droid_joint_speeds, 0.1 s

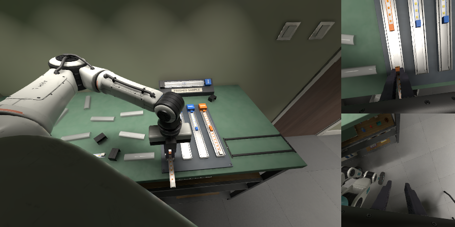R joints 113 102 -96 135 -82 104 30, 259 -400 153, 0 0 -100, 8 -100 0, 38. L joints 85 45 -97 129 80 -84 120, 330 153 35, 0 0 -100, 58 -82 0, 11. Torso joints 389. Base. Head 30 46. Camera 140 40 499, 60 35 -72, 50 -87 0

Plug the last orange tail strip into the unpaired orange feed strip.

[0.00, -0.01, 0.00, 0.00, 0.00, 0.00, 0.01, 0.70, 0.01, 0.15, 0.02, -0.18, 0.05, 0.03, -0.34, 1.00, 0.001, 0.000, 0.000, 0.00, 0.00, 0.00]
